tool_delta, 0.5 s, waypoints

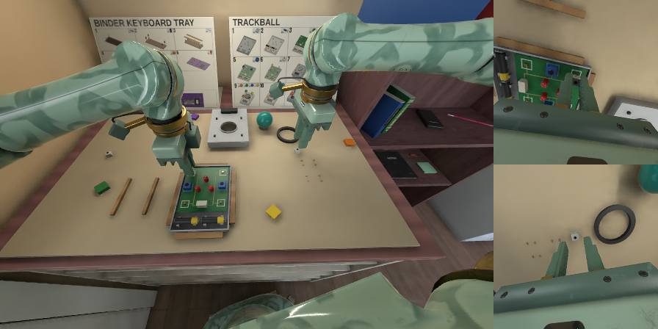R 145 303 331, 0 100 0, -14 0 99, 28. L -141 317 247, 0 100 0, -3 0 100, 12. Base. Head -16 51. Camera 364, 0 78 63, 100 0 0

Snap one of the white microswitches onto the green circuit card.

R500500500501499501500 L501501503500500500488 B500500500
